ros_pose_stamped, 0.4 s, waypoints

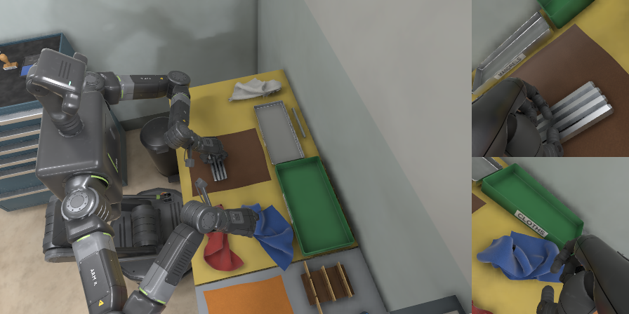R 441 -320 130, -1 0 -100, 100 0 -1, 9, tips 17 30 107, 18 64 108, 7 43 74, -10 40 66, -21 39 59. L 409 -5 13, 0 0 -100, -100 -2 0, 6, tips 17 -31 107, 18 -59 108, 6 -45 63, -10 -43 56, -22 -42 51. Base. Camera 407 -621 1037, 7 51 -86, 97 -23 -6
right_pose: {position: {x: 0.4408, y: -0.3203, z: 0.1304}, orientation: {x: -0.706, y: -0.708, z: 0.001, w: 0.003}}
right_gripper: {position: 0.0093}
right_thumb: {thumb_x: 0.0172, thumb_y: 0.0296, thumb_z: 0.1067}
right_index: {index_x: 0.0175, index_y: 0.0645, index_z: 0.1077}
right_middle: {middle_x: 0.0066, middle_y: 0.0434, middle_z: 0.0738}
right_ring: {ring_x: -0.0097, ring_y: 0.0402, ring_z: 0.0658}
right_little: {little_x: -0.0210, little_y: 0.0394, little_z: 0.0591}
left_pose: {position: {x: 0.4095, y: -0.0049, z: 0.0130}, orientation: {x: 0.713, y: -0.702, z: 0.002, w: 0.002}}
left_gripper: {position: 0.0057}
left_thumb: {thumb_x: 0.0175, thumb_y: -0.0315, thumb_z: 0.1070}
left_index: {index_x: 0.0182, index_y: -0.0590, index_z: 0.1084}
left_middle: {middle_x: 0.0065, middle_y: -0.0455, middle_z: 0.0628}
left_ring: {ring_x: -0.0098, ring_y: -0.0427, ring_z: 0.0560}
left_little: {little_x: -0.0223, little_y: -0.0417, little_z: 0.0509}
base: {forward: 0.0000, left: 0.0000, turn_left: 0.000}

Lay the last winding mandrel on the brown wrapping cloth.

right_pose: {position: {x: 0.4408, y: -0.3203, z: 0.1304}, orientation: {x: -0.706, y: -0.708, z: 0.002, w: 0.002}}
right_thumb: {thumb_x: 0.0171, thumb_y: 0.0295, thumb_z: 0.1067}
right_index: {index_x: 0.0176, index_y: 0.0644, index_z: 0.1077}
right_middle: {middle_x: 0.0066, middle_y: 0.0435, middle_z: 0.0731}
right_ring: {ring_x: -0.0097, ring_y: 0.0402, ring_z: 0.0654}
right_little: {little_x: -0.0208, little_y: 0.0394, little_z: 0.0592}
left_pose: {position: {x: 0.4090, y: -0.0054, z: 0.0130}, orientation: {x: 0.709, y: -0.705, z: 0.002, w: -0.002}}
left_gripper: {position: 0.0113}
left_thumb: {thumb_x: 0.0175, thumb_y: -0.0291, thumb_z: 0.1061}
left_index: {index_x: 0.0175, index_y: -0.0648, index_z: 0.1074}
left_middle: {middle_x: 0.0065, middle_y: -0.0445, middle_z: 0.0708}
left_ring: {ring_x: -0.0097, ring_y: -0.0404, ring_z: 0.0611}
left_little: {little_x: -0.0204, little_y: -0.0381, little_z: 0.0560}
base: {forward: 0.0000, left: 0.0001, turn_left: 0.000}
